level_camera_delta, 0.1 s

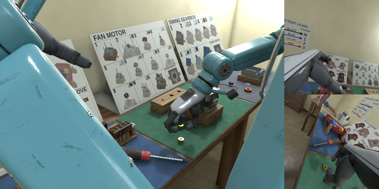R 127 450 678, 0 100 1, -95 1 -32, 15, tips 17 25 106, 17 68 108, 6 43 74. L -130 112 371, 33 50 80, 89 13 -44, 96, tips 15 12 123, 21 -106 124, 4 -106 125. Base. Camera 484, 1 43 90, 100 -2 0

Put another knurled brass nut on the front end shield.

R499505499500500500501t500500500i500500500m500500500 L500500500 B500500500
